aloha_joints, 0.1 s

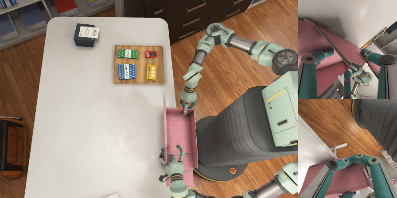R joints 60 48 -81 113 -121 73 88, 421 -131 888, 0 44 -90, -67 67 33, 17, tips 0 7 142, 11 9 139, -23 18 144. L joints 39 31 -35 76 -108 91 -26, 529 108 912, -1 -85 -53, 97 -15 21, 76, tips 0 46 146, 40 -23 147, -39 -23 147. Torso joints 439. Base. Camera 746 258 2100, -9 -35 -93, -100 5 8
[0.682, 0.540, -0.618, 1.322, -1.888, 1.596, -0.446, 0.53, 0.000, 0.046, 0.146, 0.040, -0.023, 0.147, -0.039, -0.023, 0.147, 1.054, 0.840, -1.413, 1.965, -2.108, 1.278, 1.537, 0.12, 0.000, 0.007, 0.142, 0.011, 0.009, 0.139, -0.023, 0.018, 0.144, 0.439, 0.000, 0.000, 0.000]

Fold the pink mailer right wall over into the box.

[0.664, 0.529, -0.610, 1.297, -1.876, 1.582, -0.480, 0.65, 0.000, 0.046, 0.146, 0.065, -0.029, 0.144, -0.040, -0.023, 0.146, 1.033, 0.835, -1.408, 1.947, -2.105, 1.250, 1.530, 0.02, 0.000, 0.022, 0.130, 0.003, 0.002, 0.134, -0.007, 0.004, 0.135, 0.438, 0.000, 0.000, 0.000]
